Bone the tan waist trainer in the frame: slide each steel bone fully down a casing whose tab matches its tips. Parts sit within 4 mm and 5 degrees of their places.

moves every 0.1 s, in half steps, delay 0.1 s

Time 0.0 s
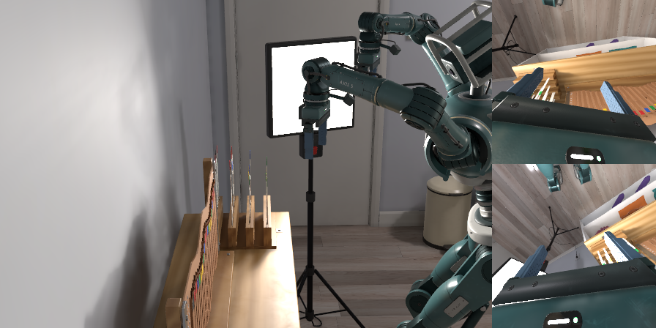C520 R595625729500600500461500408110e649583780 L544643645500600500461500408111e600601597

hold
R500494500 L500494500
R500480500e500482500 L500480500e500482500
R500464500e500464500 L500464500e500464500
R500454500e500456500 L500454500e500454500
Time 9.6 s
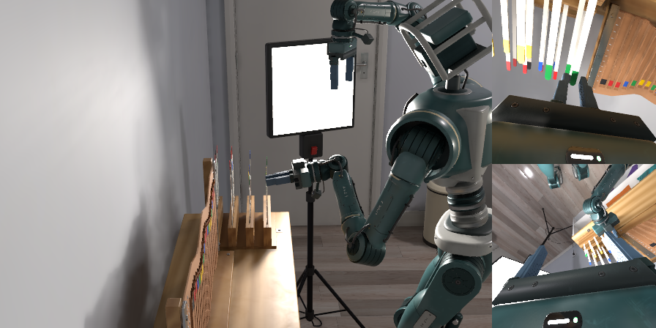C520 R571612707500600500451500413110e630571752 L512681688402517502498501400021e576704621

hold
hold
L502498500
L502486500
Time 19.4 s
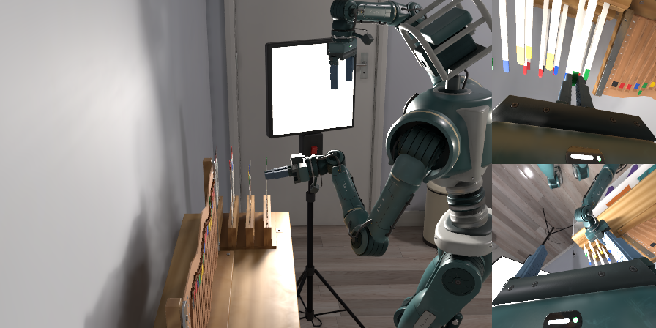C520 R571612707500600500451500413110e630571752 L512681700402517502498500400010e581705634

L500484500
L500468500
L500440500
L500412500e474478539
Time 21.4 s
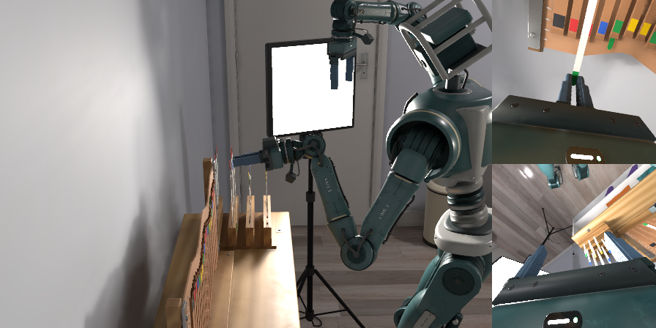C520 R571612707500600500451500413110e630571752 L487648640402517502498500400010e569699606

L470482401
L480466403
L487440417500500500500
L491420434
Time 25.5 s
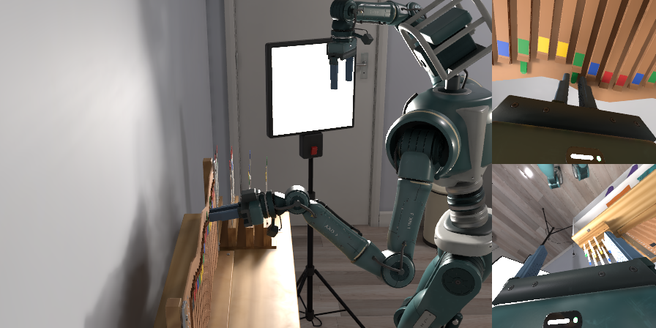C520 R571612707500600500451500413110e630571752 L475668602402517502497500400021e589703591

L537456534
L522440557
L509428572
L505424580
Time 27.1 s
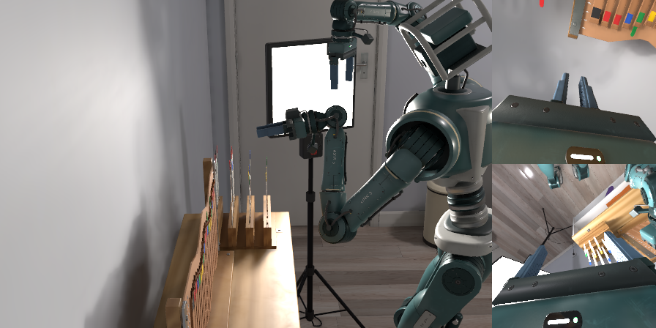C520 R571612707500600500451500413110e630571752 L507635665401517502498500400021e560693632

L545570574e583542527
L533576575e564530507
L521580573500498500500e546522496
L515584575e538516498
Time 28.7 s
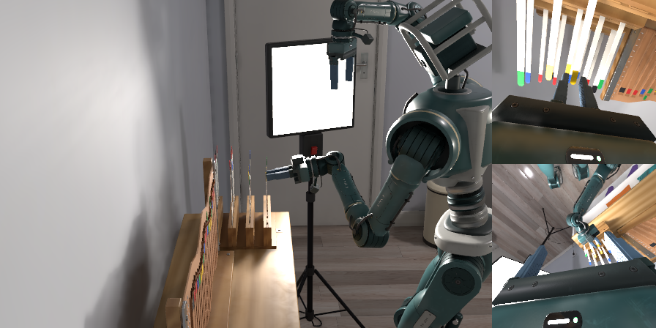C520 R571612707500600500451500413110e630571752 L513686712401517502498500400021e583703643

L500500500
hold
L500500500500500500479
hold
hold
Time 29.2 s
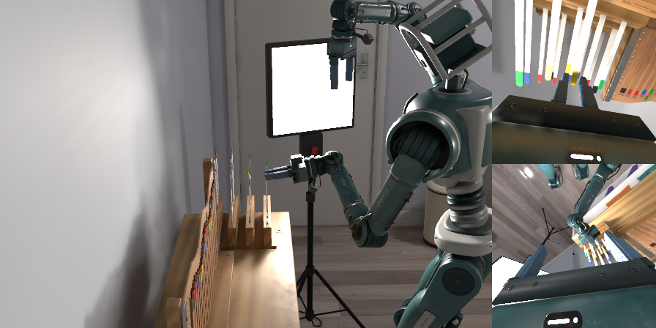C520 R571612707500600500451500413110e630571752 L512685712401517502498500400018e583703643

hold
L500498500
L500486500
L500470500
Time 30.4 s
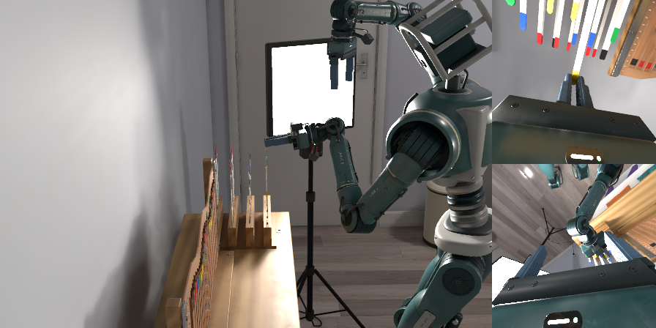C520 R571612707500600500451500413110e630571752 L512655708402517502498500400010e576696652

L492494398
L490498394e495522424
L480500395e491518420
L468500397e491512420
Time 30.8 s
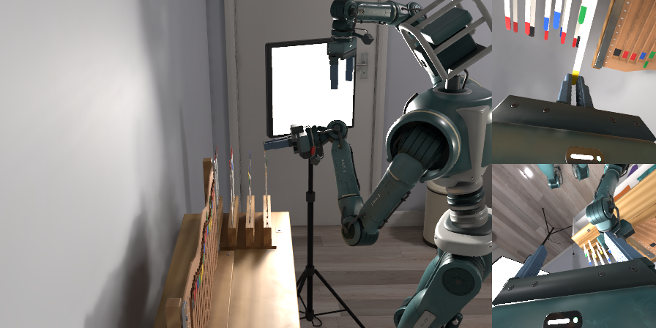C520 R571612707500600500451500413110e630571752 L511653687401517502498500400010e575701639

L458500400e491508422
L450500406500500500500e491502422
L444500408e491496424
L444500408e493494424
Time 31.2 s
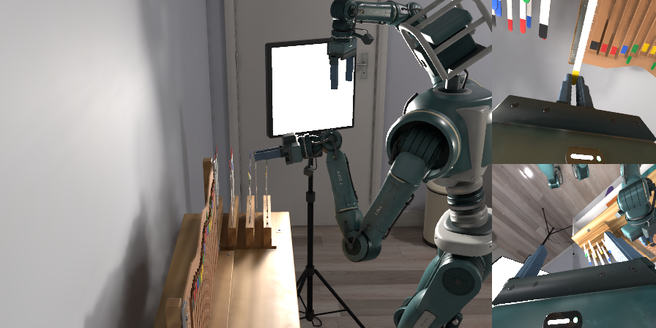C520 R571612707500600500451500413110e630571752 L502653665402517502498500400010e573703621

L444500408e495490424
L446496410
L450486412
L455470416
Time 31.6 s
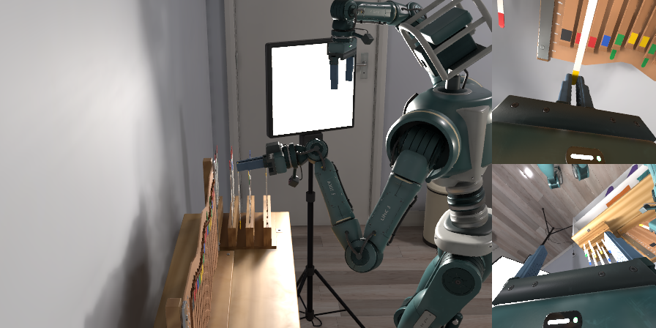C520 R571612707500600500451500413110e630571752 L490653645402517502498500400010e572701605

L467446429500500500500
L479422439e447454468
L484410447
L484410451
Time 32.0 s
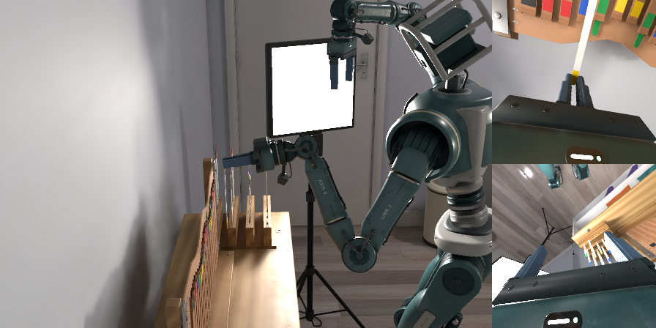C520 R571612707500600500451500413110e630571752 L482642629402517502498500400010e565693596

L484422457
L479436465
L469462475
L461484482
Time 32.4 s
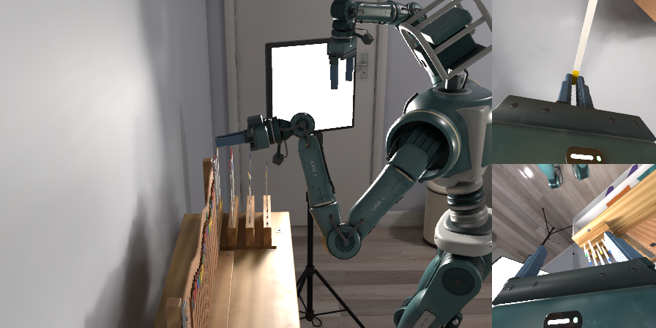C520 R571612707500600500451500413110e630571752 L478625620402518502498500400010e554682593

L464496491
L476500495
hold
L498500500
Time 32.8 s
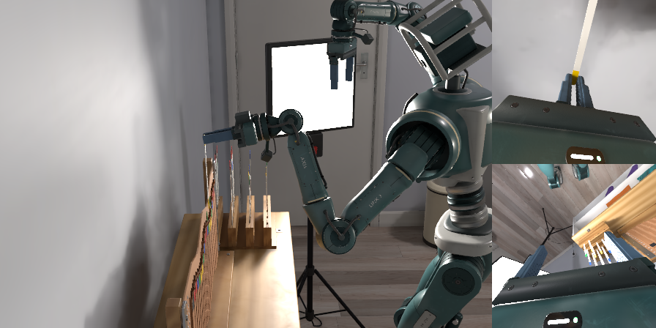C520 R571612707500600500451500413110e630571752 L471623617402518502498500400010e551679593

hold
hold
L498508500500502502509
L500518502
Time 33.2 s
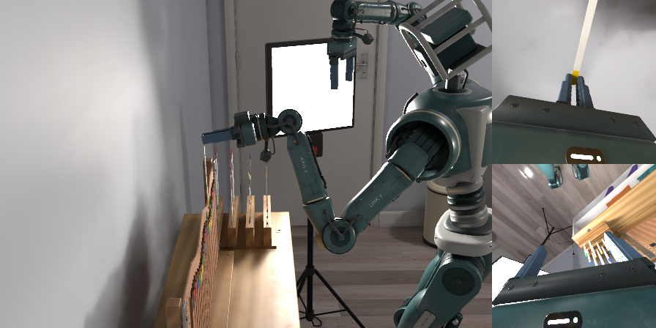C520 R571612707500600500451500413110e630571752 L471623617402518502498500400010e551679593

L500524502500500500500
L500528500
L502540500500500500509
L502556500
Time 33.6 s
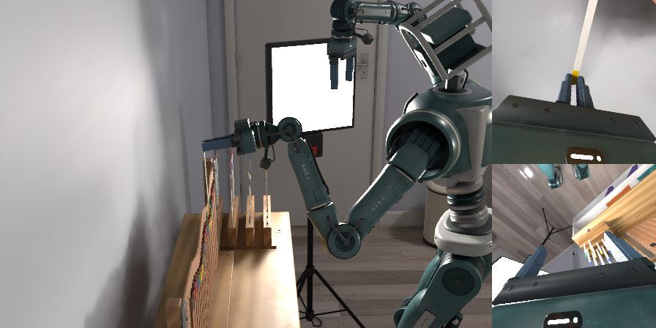C520 R571612707500600500451500413110e630571752 L471629618402517503497500400011e554683593

L504578500
L506596500
L506602500
L504596500e570542501
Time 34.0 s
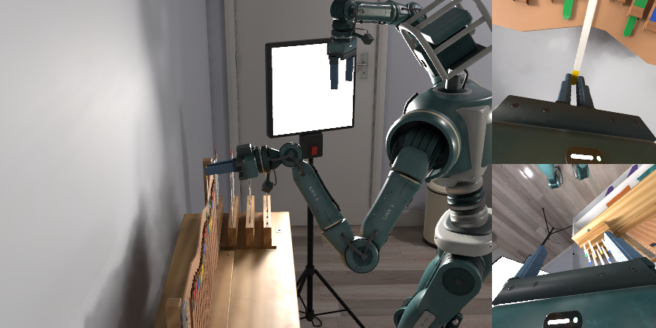C520 R571612707500600500451500413110e630571752 L472647618401517503497500400011e566693593

L502584500e558530500
L502568500e546522504
L500548500e532514505
L500536500e522510505
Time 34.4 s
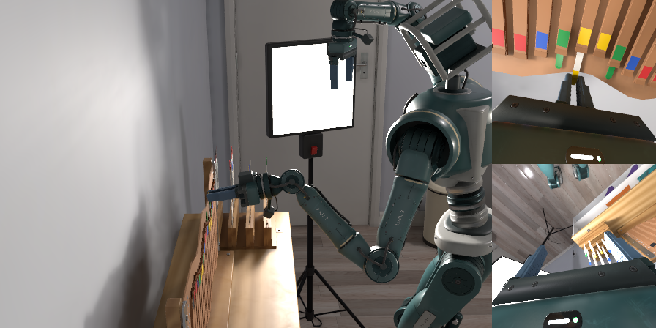C520 R571612707500600500451500413110e630571752 L472663618402517503497500400012e579700593

L500528500e516508503
L500526500e514506503
L500528500e512504502
L498522500
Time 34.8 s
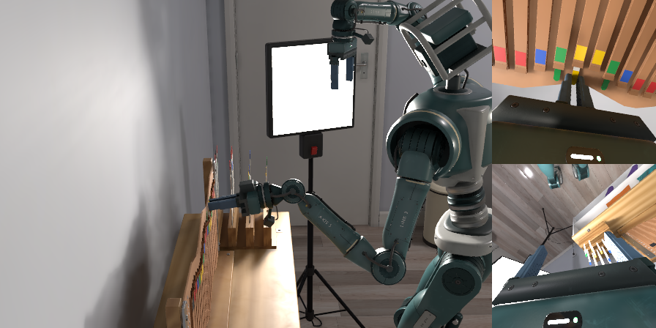C520 R571612707500600500451500413110e630571752 L473669618401517503497500400011e584702594

L498512500
hold
hold
hold
L512498501500500498510
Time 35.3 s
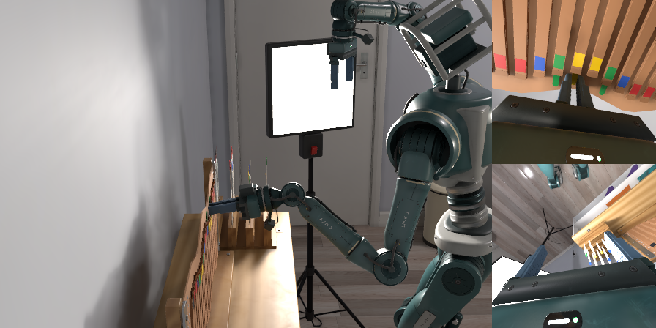C520 R571612707500600500451500413110e630571752 L473671618401517503497500400011e585703594

L528494501
L544484504
L550474510
L539458532
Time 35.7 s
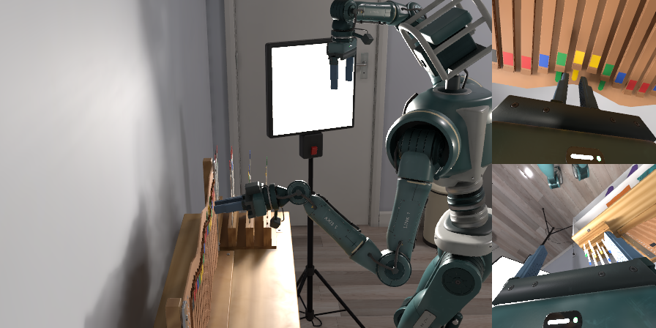C520 R571612707500600500451500413110e630571752 L478669618402518503497500400021e588704594

L524442553
L511428567
L509424574
L519422577
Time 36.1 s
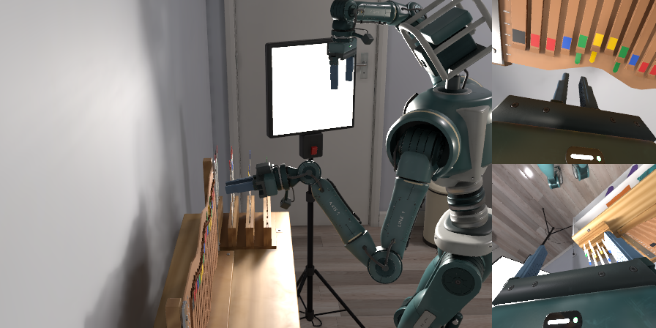C520 R571612707500600500451500413110e630571752 L484658628402518503497500400021e581703600

L533426575
L545432574
L553438574
L559448577
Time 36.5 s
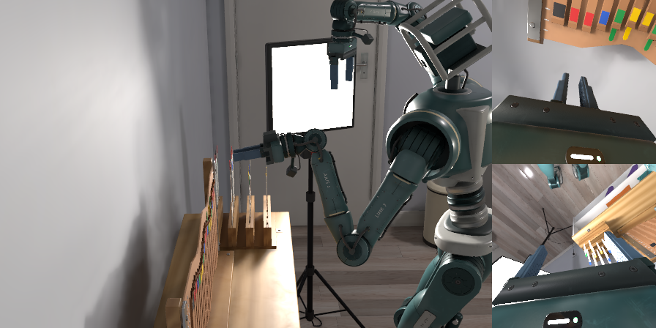C520 R571612707500600500451500413110e630571752 L491642644402517503497500400021e565698615

L563460581
L567478585
L567496585e515494581
L562514587e551514584
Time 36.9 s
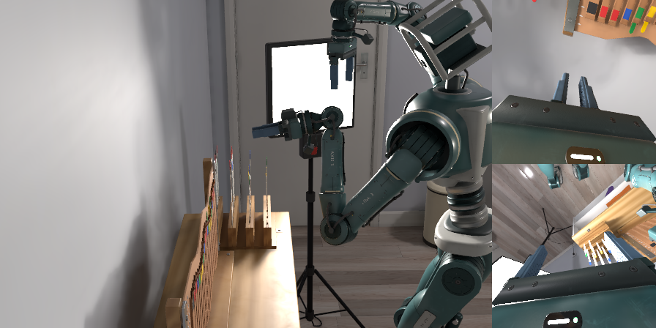C520 R571612707500600500451500413110e630571752 L504633662402517503497500400021e559693632

L556530586500500500500e561520565
L544548588
L528560585
L517568583500500500500
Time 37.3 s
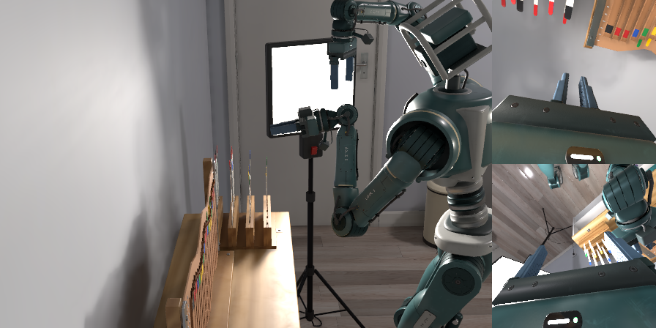C520 R571612707500600500451500413110e630571752 L517639681402517502498500400021e570696645

L511574581
L509580578500500500500e528514499
L507582574e522510501
L507584572e524508503
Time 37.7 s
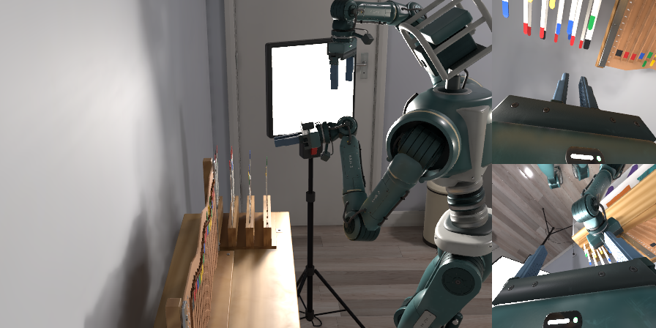C520 R571612707500600500451500413110e630571752 L520654698401517502498500400021e578700646

L507584568e524506507
L505586566e522504511
L503582562e515500515
L498570552
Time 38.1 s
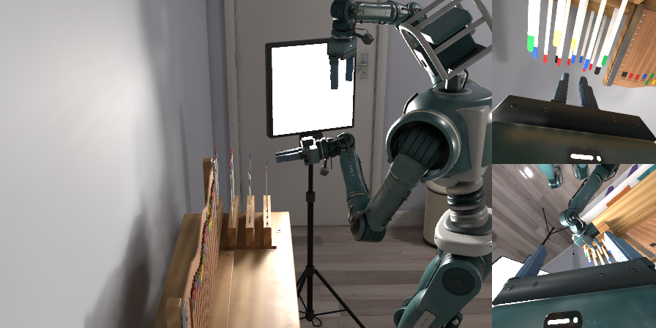C520 R571612707500600500451500413110e630571752 L521673713401517502498500400021e583701648

L490554540
L473534525
L461514512
L464504504
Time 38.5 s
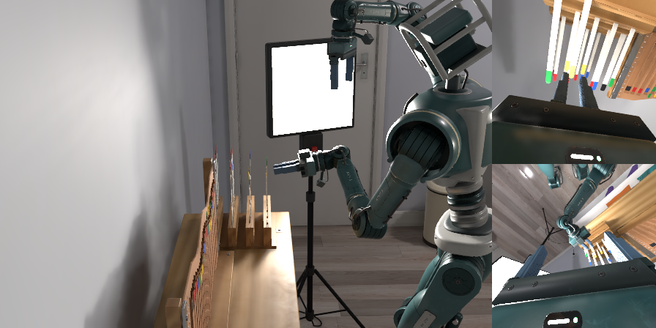C520 R571612707500600500451500413110e630571752 L518685722401517502498500400021e584700651

L474500501
hold
L496500500500500500500
hold
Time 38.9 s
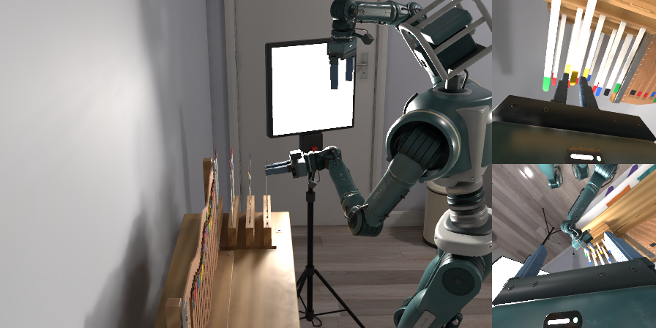C520 R571612707500600500451500413110e630571752 L513686723402517502498500400021e581699652

hold
L502500500500500500479
hold
hold
hold
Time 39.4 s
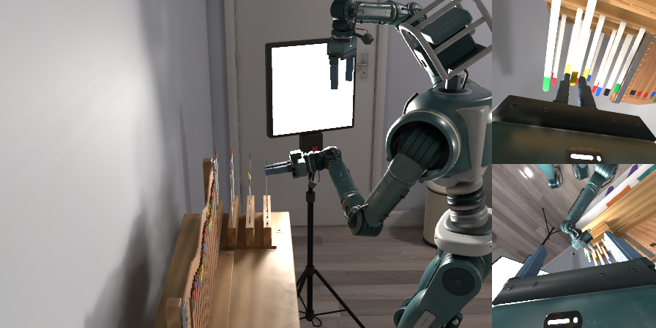C520 R571612707500600500451500413110e630571752 L513686723402517502498500400012e581699652

hold
hold
L500498500
L500484500
L500466500
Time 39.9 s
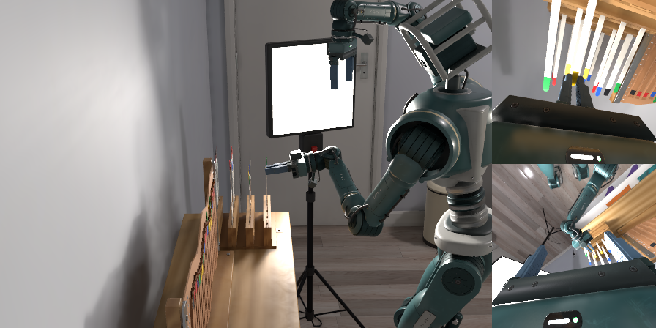C520 R571612707500600500451500413110e630571752 L513685723402517502498500400010e581699652

L500438500
L500412500
L500400498e477472531
L500400494
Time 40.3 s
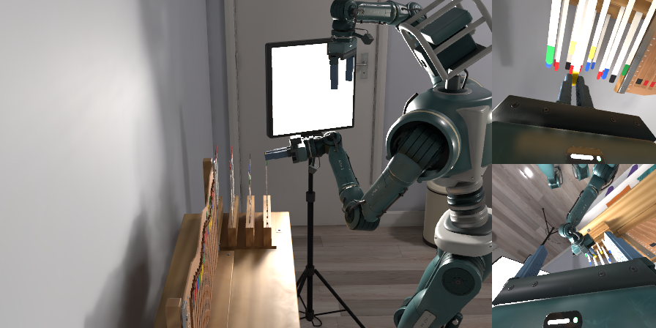C520 R571612707500600500451500413110e630571752 L513670723402517502498500400010e580696656

L499416480
L498440458
L495464430
L494486406
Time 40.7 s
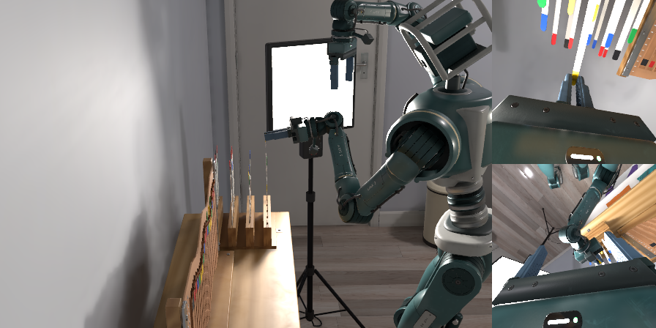C520 R571612707500600500451500413110e630571752 L512654716402517502498500400010e575692659

L495496392e491532428
L493498390e491530422
L491500390e495526422
L487502389e499524420
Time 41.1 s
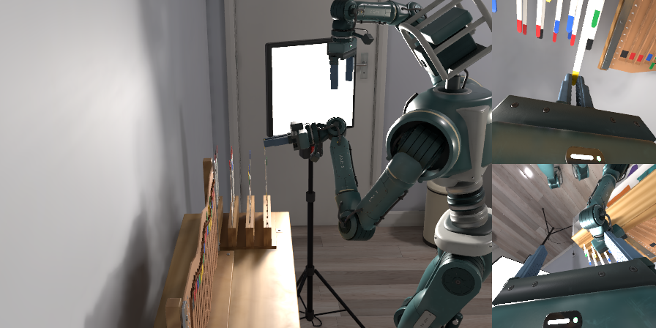C520 R571612707500600500451500413110e630571752 L511653693402517502497500400010e574698645

L476500393e495518420
L462500396e493510418
L452500402e491504418
L446500404e491498418
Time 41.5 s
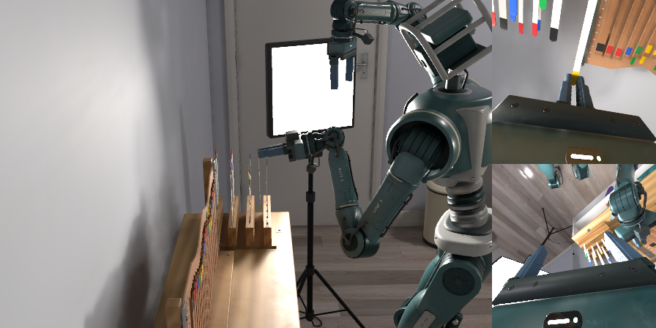C520 R571612707500600500451499413110e630571752 L505653670402517502498500400010e573702627

L442500405500500500500
L442500404
L444500406
L446496404
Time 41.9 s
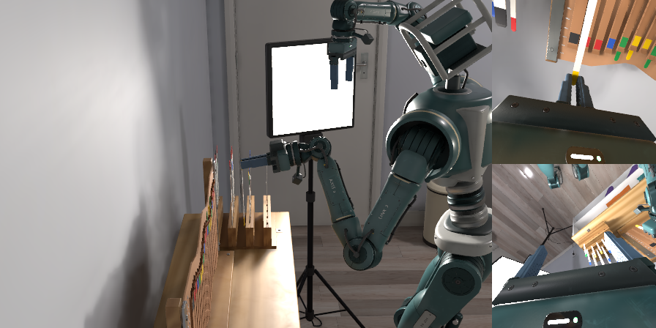C520 R571612707500600500451500413110e630571752 L492653650402517502498500400010e572701610

L452486406e497478428
L462474408
L473450419
L483426429500500500500
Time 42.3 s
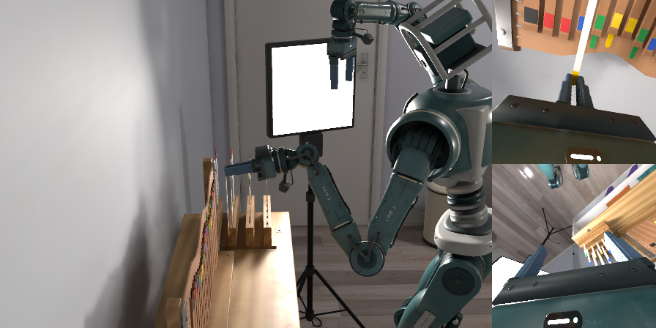C520 R571612707500600500451500413110e630571752 L483649630402517502498500400010e571697594

L487412437
L486410441
L486422449
L482436459
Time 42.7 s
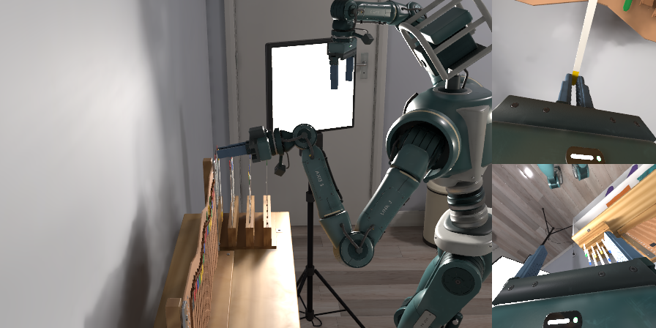C520 R571612707500600500451500413110e630571752 L479630616402517502498500400010e561686587

L469460471
L461482480
L464496489
L474500495
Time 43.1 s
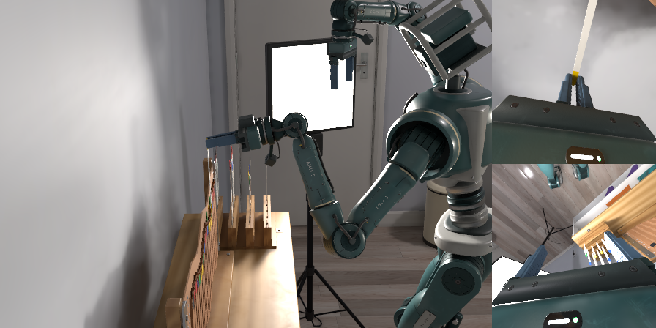C520 R571612707500600500451500413110e630571752 L473623610402518502498500400010e555679585

hold
L498500500
hold
hold
L498508500500500502509
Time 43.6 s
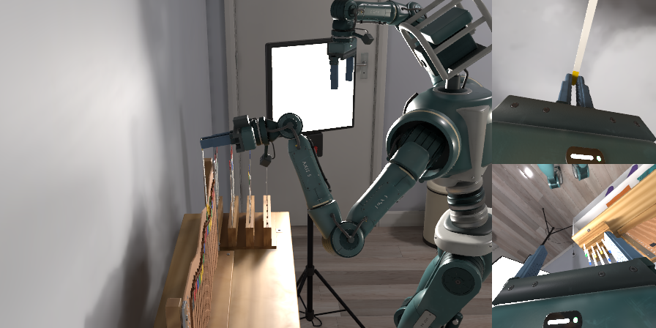C520 R571612707500600500451500413110e630571752 L470623610402518502498500400010e555678585

L498518500
L500524502
L502528500500500500509
L502540500
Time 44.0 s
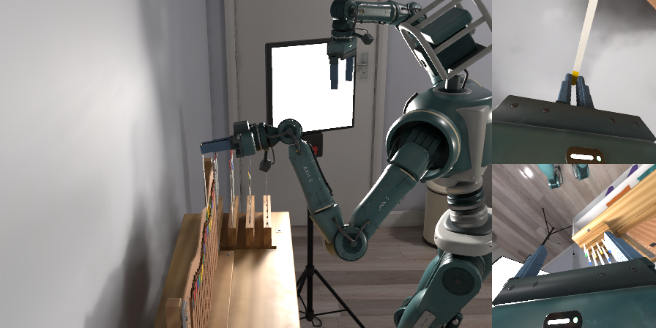C520 R571612707500600500451500413110e630571752 L470627610401517502498500400011e557681586

L502556500
L504578500
L506596500500500498500
L506602500
